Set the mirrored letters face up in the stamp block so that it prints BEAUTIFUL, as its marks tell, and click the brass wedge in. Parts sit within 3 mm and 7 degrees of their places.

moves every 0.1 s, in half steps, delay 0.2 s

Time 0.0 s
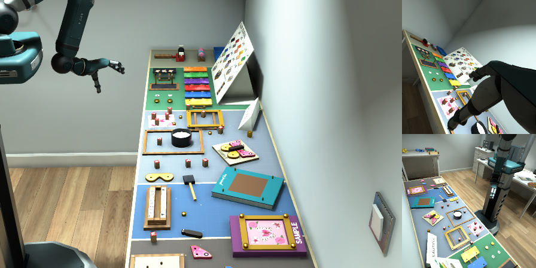C528 R412696720534588535567452556096t515488623i521606624m504606625e401580704

hold
Rm500498500
Ri498500500m500481499
Ri496500500m500456485
Ri495500500m501444462
Rm502458456
Ri498500500m502481468
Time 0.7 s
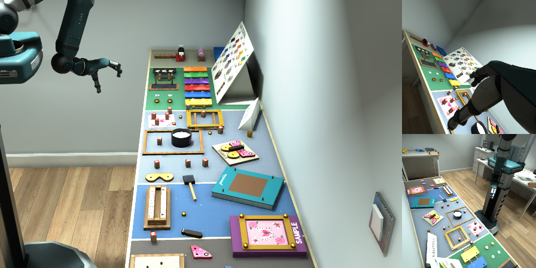C528 R412696720534588535567452556086t515488623i518605624m504573618e401580704

Rm501496486
Rm501499493
Rm500500495
B500500497
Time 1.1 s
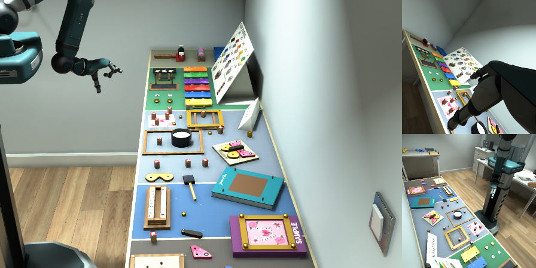C528 R412696720534588535567452556072t515488623i516605624m506544578e401580704

B500500488
B500500474
R502500498 B500500460
B500500448
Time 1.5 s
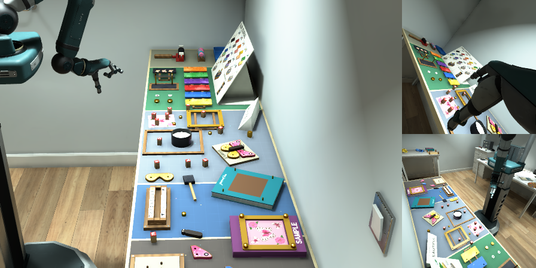C528 R414696718535588533569452554072t515488623i516605624m506544574e402580701

B500500438
R500500498 B500500430
B500500424
B500500420
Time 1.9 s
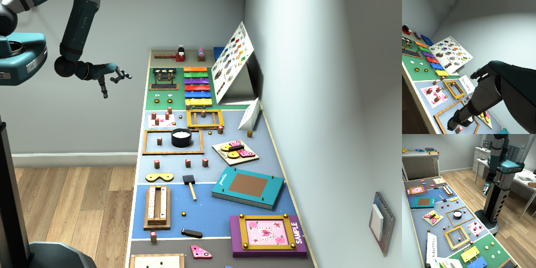C528 R425696702540588527577452542072t515488623i516605624m506544574e410580688

B500500418
R500500500500500500500 B500500419
B500500422
B500500426
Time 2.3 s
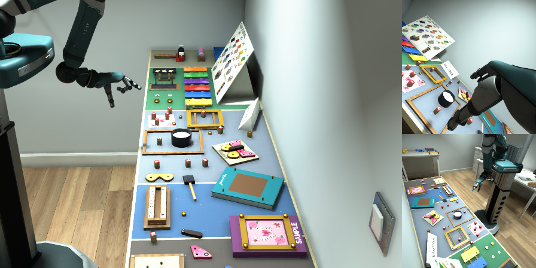C528 R434696678545588517585452523072t515488623i516605624m506544574e417580668

B500500433
B500500442
B500500454
B500500465
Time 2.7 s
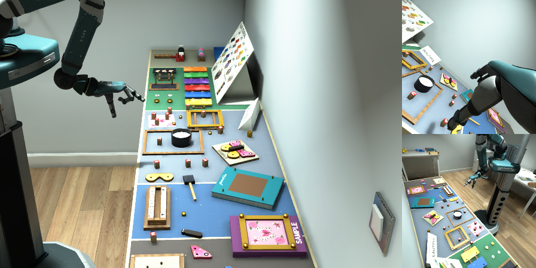C528 R438696657547588508588452506072t515488623i516605624m506544574e419580651

R498498501 B500500478
B502500491
R499500503 B510500499
B525500502
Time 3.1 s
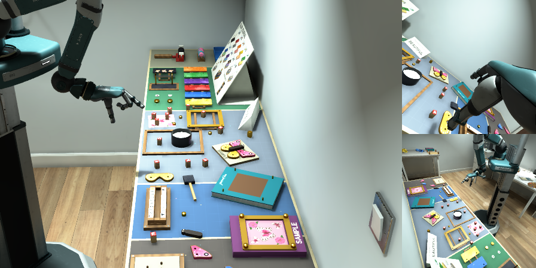C528 R438696649548588505588452500072t515488623i516605624m506544574e418580645

B541500501
B552500501
B554500500
B549500500
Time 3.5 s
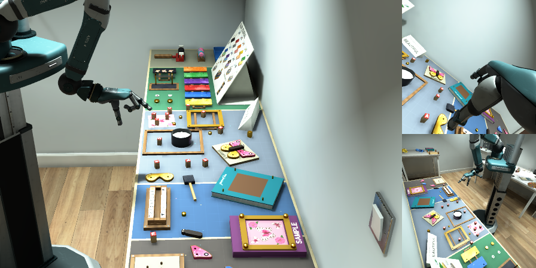C528 R450696642548588505588452500072t515488623i516605624m506544574e431580637

B536500500
B519500500
hold
hold
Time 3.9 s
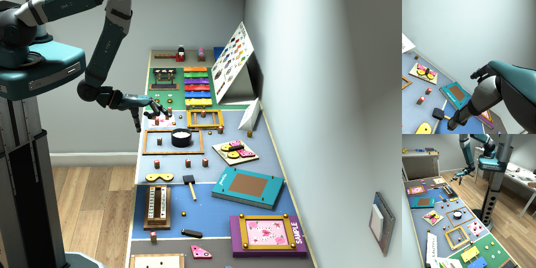C528 R464696633548588505588452500072t515488623i516605624m506544574e443580628

hold
hold
hold
hold
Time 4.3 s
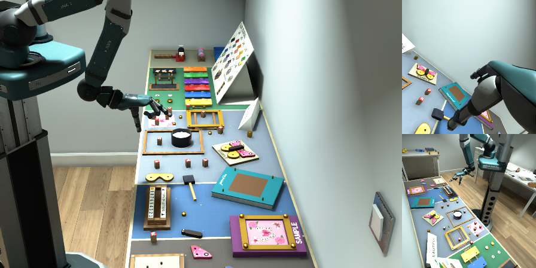C528 R463696634548588505588452500072t515488623i516605624m506544574e443580628

hold
hold
hold
R500502500500500500500
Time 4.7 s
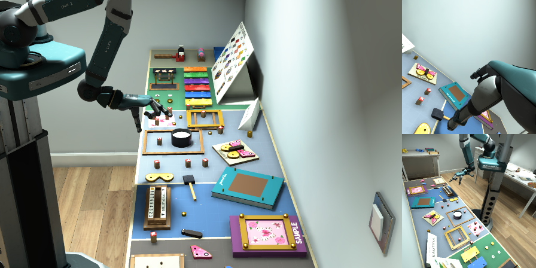C528 R463696634548588505588452500072t515488623i516605624m506544574e443580628

R500510500e500510500
R500524500e500526500
R500542500e502542499
R500552500e504554500
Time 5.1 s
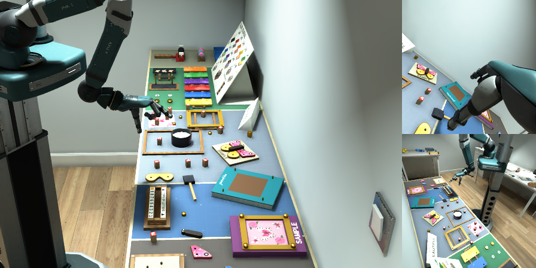C528 R463698634548588505588452500072t515488623i516605624m506544574e443583628

R500552500e504554500
R500546500e502546499
R499542498e500542500
R499540498e497538499
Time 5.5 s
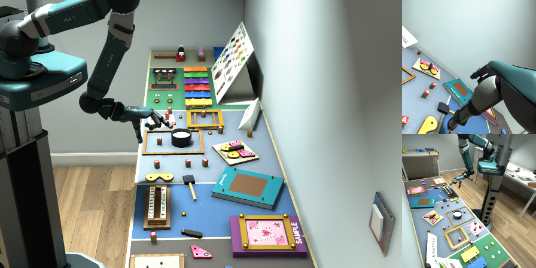C528 R463708634548588505588452500072t515488623i516605624m506544574e444593628

R500542500e498542501
R500544500e498544501
R500542500e498542501
R500534500e496532500
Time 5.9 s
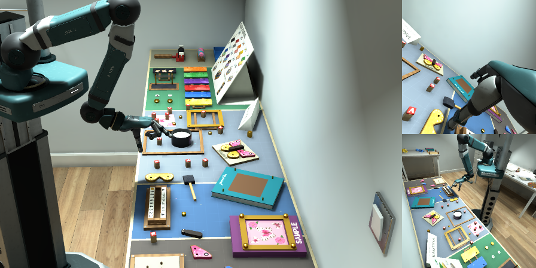C528 R463717634548588505588452500072t515488623i516605624m506544574e444602628

R500520500e496520500
Re496506500
hold
hold
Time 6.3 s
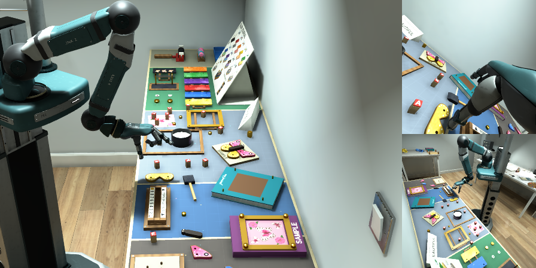C528 R463722634548588505588452500072t515488623i516605624m506544574e443606628

hold
R511496512501498502500t500511501i499489501
R527490526505494504500
R551490556509490508500t500514501i500486501
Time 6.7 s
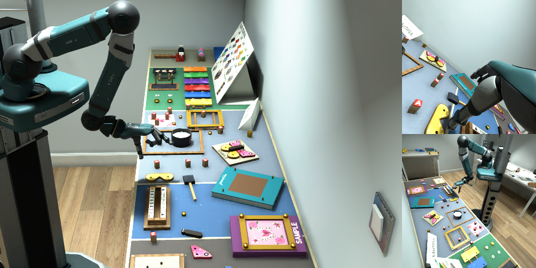C528 R464722634548588506588452501068t515490624i515603625m506544574e443606629

R568496583511486512500t500512500i500487500
R579498605513484515500t500513500i500487500
R576498616513484515500t500513500i500488500
R568498622512484516500t500512500i500488500
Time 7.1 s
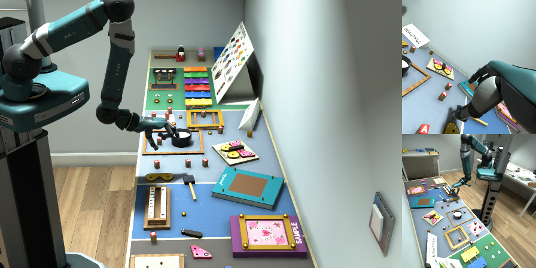C528 R474721647541590514590458504045t515505624i515586625m506544574e439599635

R561498626512486516500t500511500i500495500
R553498633512486516500t500503500i500495500
R545498635509486516500t500502500
R536498636507486517500t500499500i500499500
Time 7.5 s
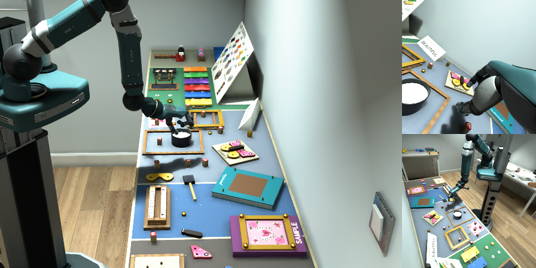C528 R489721675527592527594469511025t515519624i515575625m506544574e433595649

R531500639507488517500t501511498i501488498m500500499
R523500641507488517500t500502500i500499500m500500501
R514500642506488515500t501511498i501489498m500500499
R507498641505488513500t499497501i499505501m500500501
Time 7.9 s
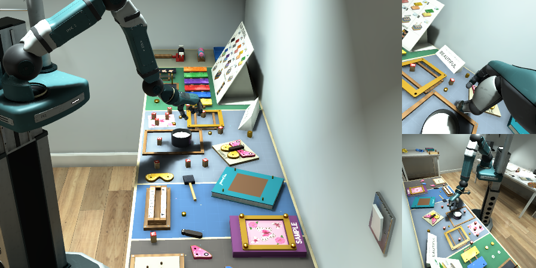C528 R495721703513594533596480519016t516524624i516567625m506543574e430598660

R500498641503490514500
R494500642503490514500
R487502641503490514500
R481508640503490514500t500499500
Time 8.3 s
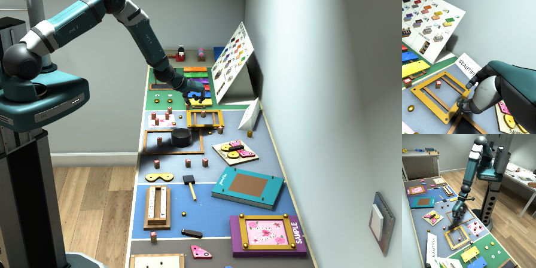C528 R496721732501593536596489526020t515522625i515572626m506543574e427605671

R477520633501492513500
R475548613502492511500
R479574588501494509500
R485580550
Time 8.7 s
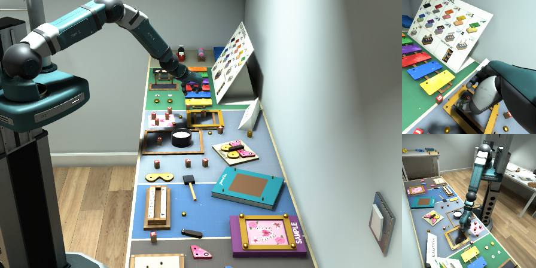C528 R492723756491593536595498531021t515522625i515572626m506543575e425614680

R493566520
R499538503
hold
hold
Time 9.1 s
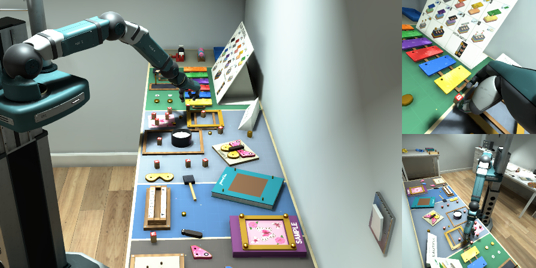C528 R489738766487593535594501533021t515522625i515572626m506543575e424631686

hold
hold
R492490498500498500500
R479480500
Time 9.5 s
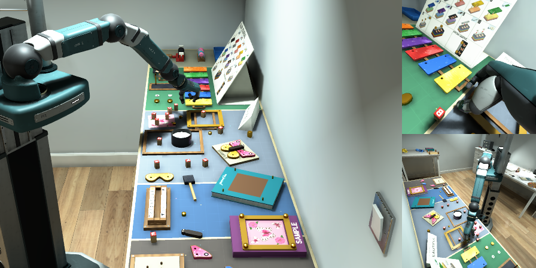C528 R489738766487592536594500533021t515522625i515572626m506543575e424633686

R453480502499492498500
R435494503497490499500
R444510502497490499500
R464520502
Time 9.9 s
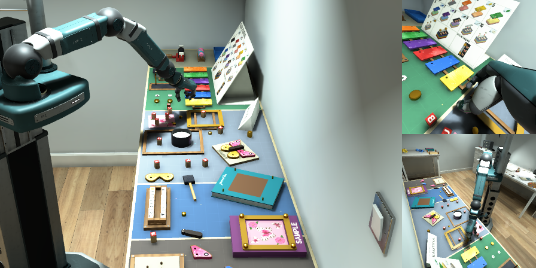C528 R481735766486593535593500537021t515522625i515572626m506543575e421626687

R484518500
R494508501
hold
hold
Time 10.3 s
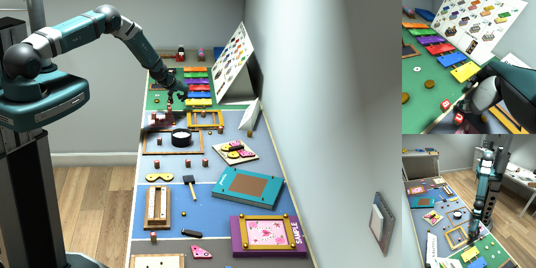C528 R477738766485593534592500539021t515522625i515572626m506543575e420626688

R483490498505502501500
R467484498509506504500
R457494497512508505500
R460512498512508505500
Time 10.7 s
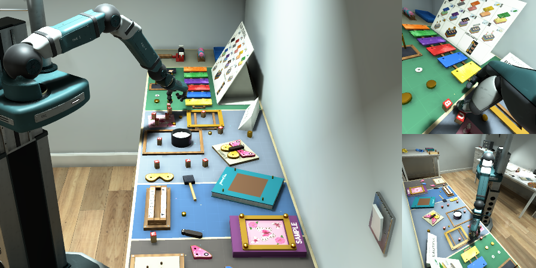C528 R474737766485592536592500538021t515522625i515572626m506543575e420625688

R474516499
R488506500503502501500
hold
hold
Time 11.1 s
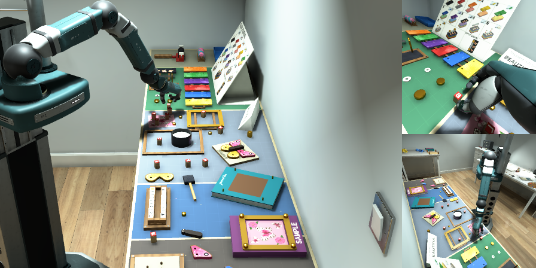C528 R468739766484589542594500535021t515522625i515572626m506543575e417622689

R498514508501500502500t500506500i500494500
R495528515503500501500
R494530513503500501500i500494500
R498522508t500505500i500494500
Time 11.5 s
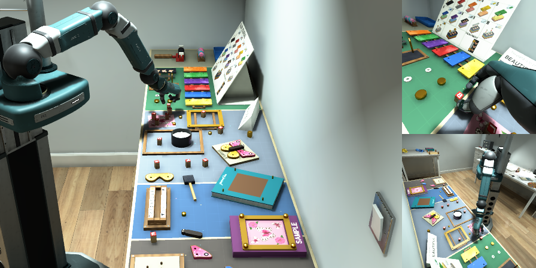C528 R467741767484589543594500535015t515525625i515568626m506543574e417625690

Rt500505500i500494500
R500504500i501493500
Rt500505500i501493500
R500500500499498498500t500505500i501493500
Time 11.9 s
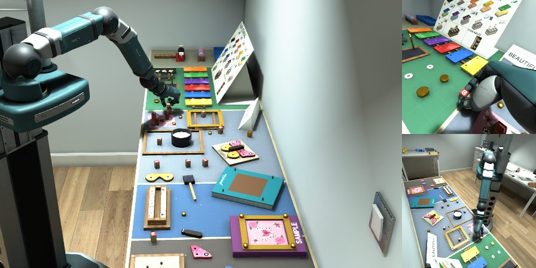C528 R467744768484588544594500534007t515531625i515562626m506543575e417628691

R499500503491490496500t500502499i500497499m500500499
R499500505479478491500m500500498
R497500506468464484500
R498500508463454480500m500500498
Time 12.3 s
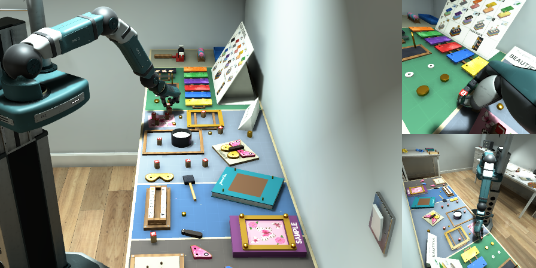C528 R467744768484590539592500539005t515531625i516559626m506544574e417628691

R498500508464448474500
R495500507468444472500
R494500506471442470500
R492500507475442468500
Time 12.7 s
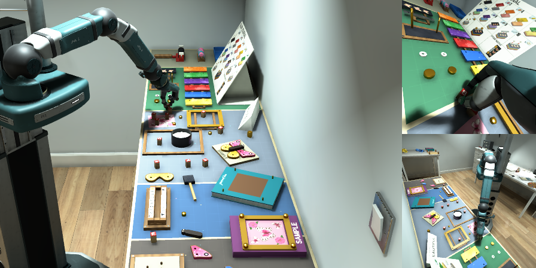C528 R467745769492599508571499570006t515531624i516559626m506544572e416629692

R493502504477442465500
R490502503481442463500
R489504502484444461500
R491504501488448459500
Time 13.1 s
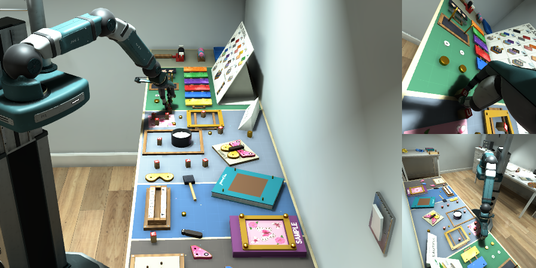C528 R466745769517598493537500593006t515531624i516559626m506544572e414630694

R493504500493458463500
R494502497496468470500
R495502499499482482500
hold
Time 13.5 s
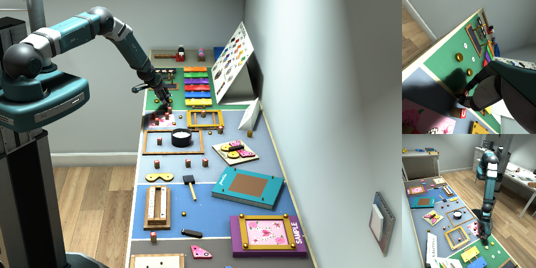C528 R466745769543590497507500600005t515531624i516559626m506544572e413629695

R500500500
hold
R500496500
R500474500
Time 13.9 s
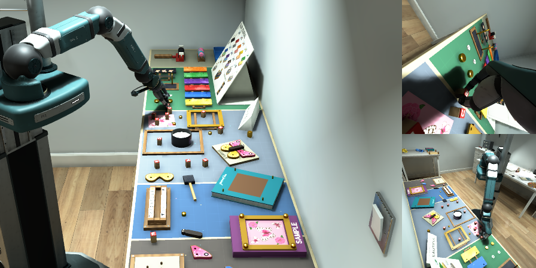C528 R466745769546589498504500600005t515531624i516559626m506544572e412629695

R502448496
R514416485500504500500
R527400466500508500500
R551412436500514500500
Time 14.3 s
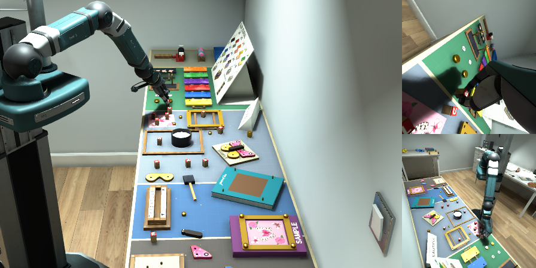C528 R466736768546589498505500600005t515531624i516559626m506544572e412620693

R572442408500518500500
R582472391498522501500
R581490384498524501500
R576500376498524501500
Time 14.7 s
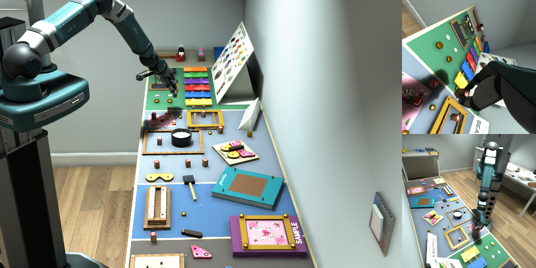C528 R479723752546589493516500599005t515531624i516559626m506544572e416607684

R573500373500524500500
R566500370500524500500
R560500367500526500500
R553500363500526500500
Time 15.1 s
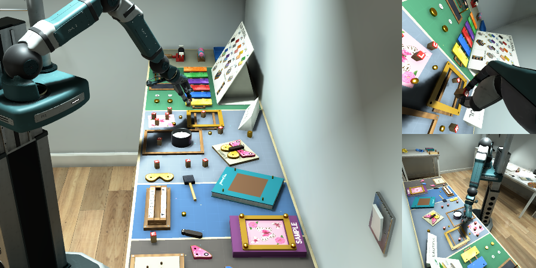C528 R493722727543589485533500594005t515531624i516559626m506544572e424603673

R548500362500526500500
R541500359498526501500
R536500357498526501500
R528500355498526501500
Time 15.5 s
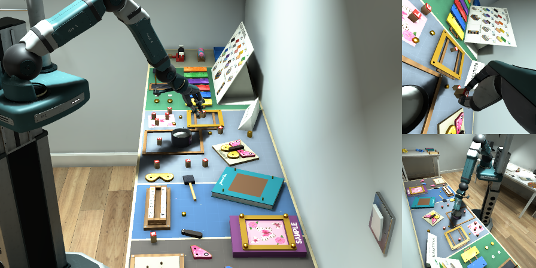C528 R502723700539589478549499587005t515531624i516559626m506544572e430599661

R521500356500526500500
R513500354500526500500
R508500353500528500500
R499500353500528500500
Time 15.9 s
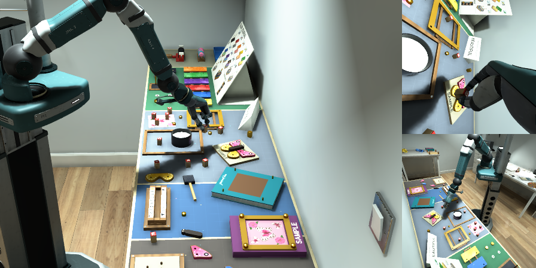C528 R506723671534589471565500576005t515531624i516559626m506544572e434596648

R492500353500528500500
R484498355498528501500
R477500354498528501500
R469500357500528500500
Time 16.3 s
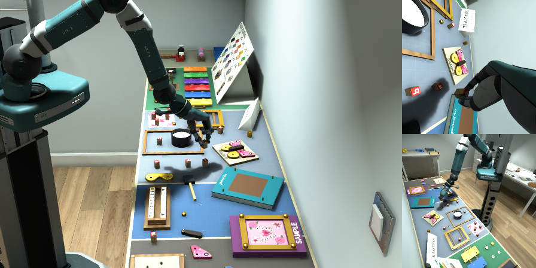C528 R504723642528590466578499562005t515531624i516559626m506544572e435593635

R462500358500530500500
R453500361500530500500
R445500363500530500500
R438500367499530503500
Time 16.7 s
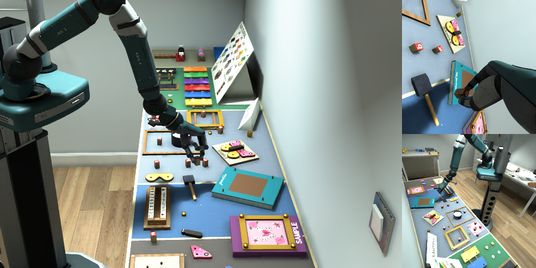C528 R498723618521590461588499547005t515531624i516559626m506544572e434591624

R431500371499530503500
R422500376500532500500
R416506382500532500500
R418528397500530500500
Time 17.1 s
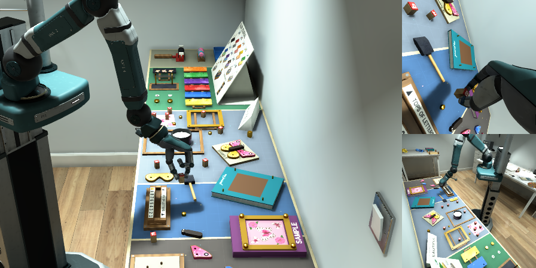C528 R485723592512590458596500527005t515531624i516559626m506544572e431588610

R428552415500524500500
R454564448498516501500
R479560475
R496536493
